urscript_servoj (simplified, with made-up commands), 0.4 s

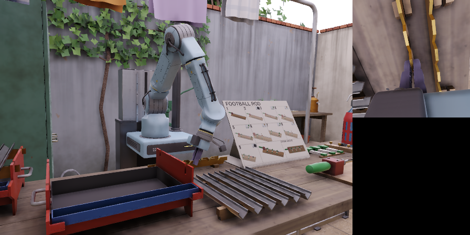R joints 8 43 23 126 -80 48 151, 458 1 35, -1 -38 -93, -100 0 1, 5. Torso joints 526. Camera 1198 -473 295, -88 46 -10, 46 89 2
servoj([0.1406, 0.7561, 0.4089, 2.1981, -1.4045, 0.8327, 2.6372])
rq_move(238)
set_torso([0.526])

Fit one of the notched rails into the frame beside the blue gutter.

servoj([0.2485, 0.5824, 0.5087, 2.1611, -1.2200, 0.9609, 2.3250])
rq_move(254)
